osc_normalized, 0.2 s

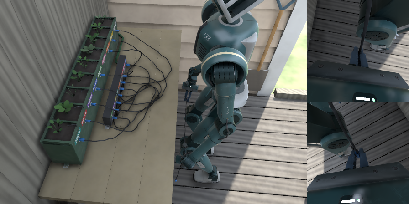R 156 -252 497, 16 53 -83, 96 -26 1, 12. L 166 234 491, 12 -50 -86, -99 0 -14, 4. Base. Camera 234 1028 1961, 8 -64 -76, -99 -12 -1

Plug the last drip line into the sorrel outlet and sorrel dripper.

[0.000, 0.000, 0.000, 0.000, 0.000, 0.000, 1.00, 0.000, 0.000, 0.000, 0.000, 0.000, 0.000, 1.00, -0.274, 0.000, 0.000]
